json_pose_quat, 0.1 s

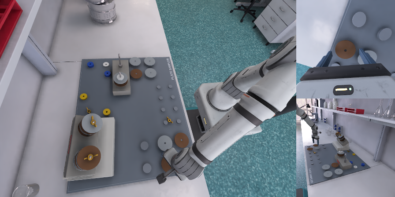R 451 310 55, 1 0 -100, 50 -87 0, 88. Base. Camera 618 296 710, -15 -44 -89, -99 13 10
{"arm": {"position": [0.451, 0.310, 0.055], "rotation": [0.001, 0.966, 0.257, 0.002], "gripper": 0.088}, "base": [0.000, 0.000, 0.000]}

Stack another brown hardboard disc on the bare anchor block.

{"arm": {"position": [0.451, 0.310, 0.048], "rotation": [0.001, 0.967, 0.257, 0.002]}}
